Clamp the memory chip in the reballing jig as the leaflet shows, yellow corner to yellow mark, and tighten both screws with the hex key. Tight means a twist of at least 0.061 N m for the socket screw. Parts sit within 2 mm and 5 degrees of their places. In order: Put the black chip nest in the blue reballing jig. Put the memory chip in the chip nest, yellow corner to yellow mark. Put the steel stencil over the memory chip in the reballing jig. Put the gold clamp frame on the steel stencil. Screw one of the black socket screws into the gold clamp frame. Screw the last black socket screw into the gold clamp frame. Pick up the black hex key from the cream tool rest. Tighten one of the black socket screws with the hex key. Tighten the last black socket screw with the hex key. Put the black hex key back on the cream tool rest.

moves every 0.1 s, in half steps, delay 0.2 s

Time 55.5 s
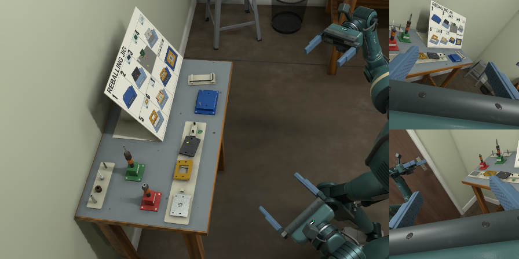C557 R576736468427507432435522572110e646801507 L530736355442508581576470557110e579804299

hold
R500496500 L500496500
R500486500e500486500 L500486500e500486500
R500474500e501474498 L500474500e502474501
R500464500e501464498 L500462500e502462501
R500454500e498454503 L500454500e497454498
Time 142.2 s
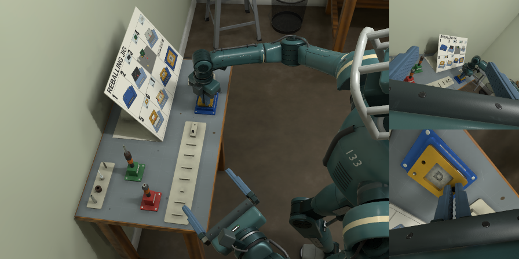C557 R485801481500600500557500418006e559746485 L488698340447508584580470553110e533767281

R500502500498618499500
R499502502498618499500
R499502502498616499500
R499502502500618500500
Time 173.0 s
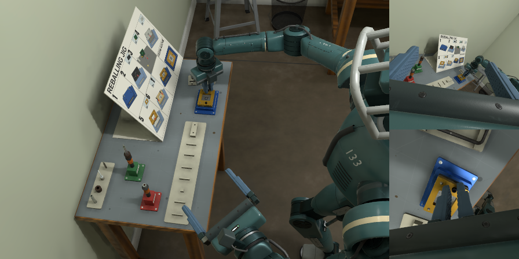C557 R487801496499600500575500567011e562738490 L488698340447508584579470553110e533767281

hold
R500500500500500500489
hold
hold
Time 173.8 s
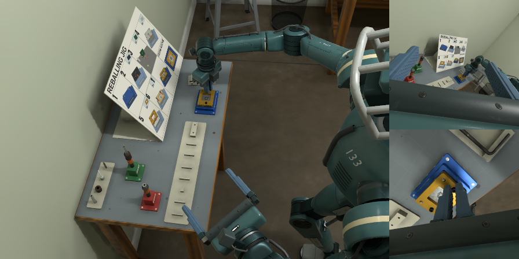C557 R487801496500600500567500574007e562738490 L488698340447508584579470553110e533767281

R500500500498614499500
R500500500498618499500
R500500500498618499500
R500500500498616499500
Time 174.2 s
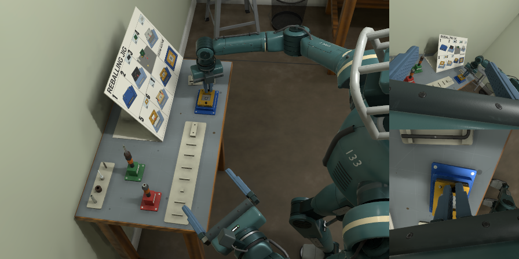C557 R487801496500600500600500502007e562739490 L488698340447508584579470553110e533767281

R500500500498618499500
R500500500498618499500e499504497
R500500500498618499500
R500500500498616499500
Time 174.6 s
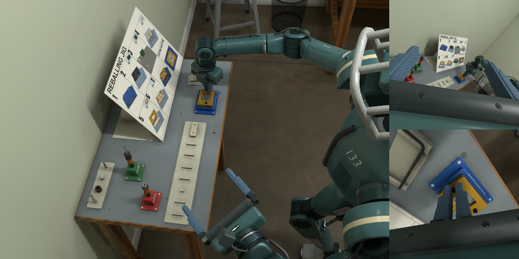C557 R487801496500600500564500423007e562741489 L488698340447508584579470553110e533767281

R500500500498618499500
R500500500498618499500
R500500500498620499500e499504497
R500500500498618499500
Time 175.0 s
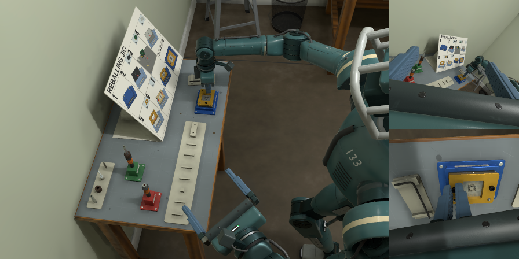C557 R487801496500600500491500400006e562742488 L488698340447508584579470553110e533767281

R500500500498618499500
R500500500498618499500
R500500500500618500500
R500500500500618500500
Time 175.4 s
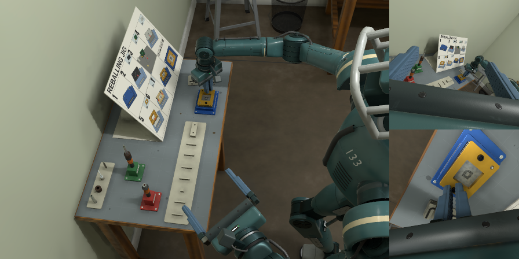C557 R487801496500600500411500455006e561745487 L488698340447508584579470553110e533767281

R500500500498618499500e501504498
R500500500498618499500
R500500500498618499500
R500500500500610500500
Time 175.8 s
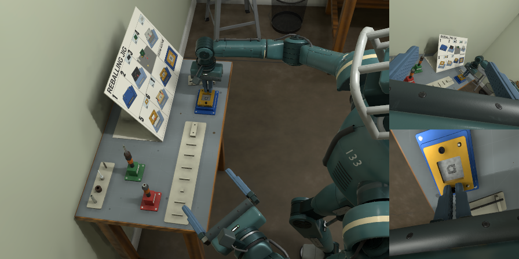C557 R487801496500600500409500542006e561746486 L488698340447508584580470553110e533767281

R500500500500568500500
R500500500500524500514
R500500500500504500505
hold
